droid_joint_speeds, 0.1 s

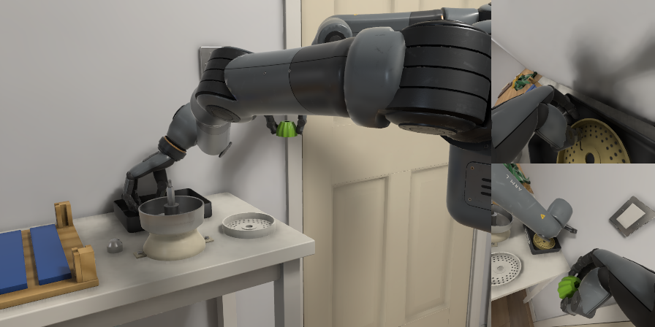R joints 95 56 -81 86 -90 55 -155, 618 -19 187, 0 0 -100, 88 48 0, 42, tips 17 18 124, 26 76 125, 6 76 124, -14 43 56. L joints 86 34 -106 52 70 -70 105, 771 272 23, 2 4 -100, -51 -86 -5, 19, tips 17 -29 123, 25 -64 124, 6 -65 125, -14 -63 121. Torso joints 616. Base. Camera -193 646 344, 81 -54 -22, -57 -82 -4

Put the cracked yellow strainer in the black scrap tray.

[0.00, 0.00, 0.00, 0.00, 0.00, 0.00, 0.00, 0.72, 0.000, 0.000, 0.000, 0.000, 0.000, 0.000, 0.000, 0.000, 0.000, 0.000, 0.000, 0.000, 0.07, 0.07, 0.04, 0.09, 0.01, -0.07, -0.02, 0.67, 0.001, 0.013, -0.003, 0.000, 0.000, 0.000, 0.000, 0.000, 0.000, 0.000, 0.000, 0.000, 0.001, 0.000, 0.000, 0.00]
